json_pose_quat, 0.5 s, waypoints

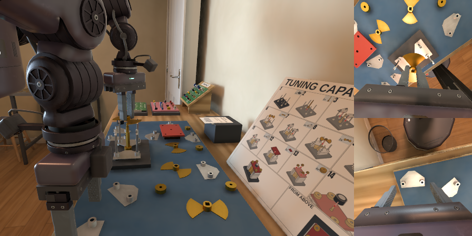R 320 -284 909, 0 0 -100, 24 97 0, 85. L 403 -3 989, 0 0 -100, -78 -62 0, 17. Base. Camera 380 -562 1148, 29 91 -29, 96 -29 4
{"right": {"position": [0.320, -0.284, 0.909], "rotation": [0.000, -0.123, -0.992, -0.001], "gripper": 0.085}, "left": {"position": [0.403, -0.003, 0.989], "rotation": [0.000, 0.900, -0.435, 0.001], "gripper": 0.017}, "base": [0.000, 0.000, 0.000]}

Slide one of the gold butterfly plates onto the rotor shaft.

{"left": {"position": [0.403, -0.003, 0.957], "gripper": 0.013}}
